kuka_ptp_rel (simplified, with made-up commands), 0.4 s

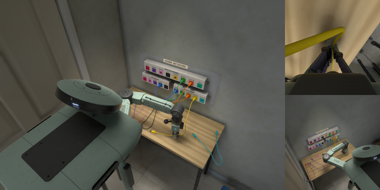R joints -40 92 90 124 -92 -89 -11, 599 -147 30, 0 1 -100, -95 -30 0, 2. Torso joints 588. Base. Camera -167 -499 1123, 59 48 -65, 59 -81 -6

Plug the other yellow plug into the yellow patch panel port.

PTP_REL {A1 0.57, A2 -0.78, A3 1.05, A4 -0.38, A5 1.04, A6 0.46, A7 -0.11}
GRIP(44.1)
